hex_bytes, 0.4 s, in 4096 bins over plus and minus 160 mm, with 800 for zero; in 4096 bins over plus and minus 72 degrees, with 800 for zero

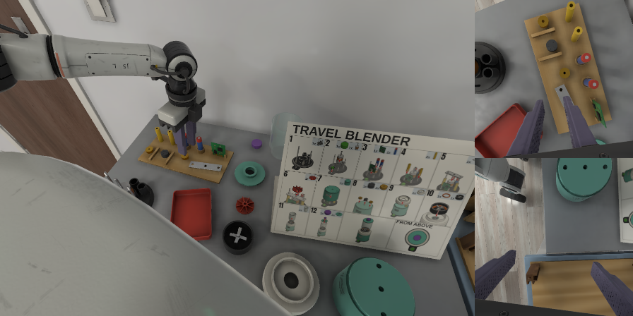R 435 395 -22, 0 100 0, 43 0 90, 128. L -147 477 463, -11 99 4, 46 1 89, 33. Base. Head 36 49. Camera 1359, 0 75 66, 100 0 0

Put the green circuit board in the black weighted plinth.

8008008008008008000005FCBB789E80A765739C3D800800800800800
